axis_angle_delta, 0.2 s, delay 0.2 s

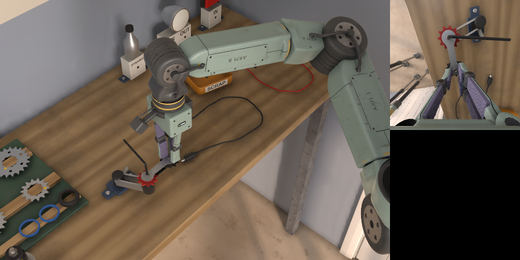R 695 -25 98, 0 -1 -100, 86 -51 1, 14. Camera 361 633 940, 27 -63 -72, -92 -39 0

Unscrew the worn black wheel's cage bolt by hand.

position: -0.3 0.4 0.0; rotation: 0.00 0.00 -1.00 53.6
